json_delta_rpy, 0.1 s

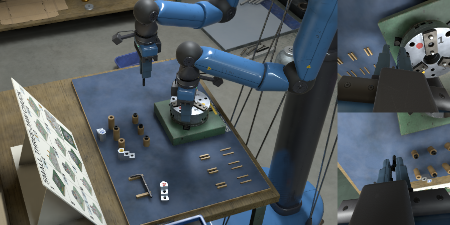R 461 -97 159, 0 0 -100, 5 100 0, 12. L 393 86 113, -1 2 -100, -50 -86 -1, 18. Base. Camera 933 1249 1250, -29 -69 -66, -93 35 4

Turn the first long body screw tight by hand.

{"right": {"position": {"x": -0.5, "y": -1.0, "z": 0.4}, "grip": 0.00}, "left": {"grip": 0.21}}
